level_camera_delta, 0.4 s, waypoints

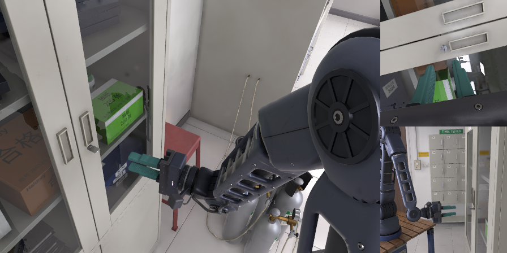R -83 561 478, -95 0 30, 1 -100 2, 27. Camera 1690, 6 67 74, 100 -9 0

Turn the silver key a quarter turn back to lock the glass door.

done
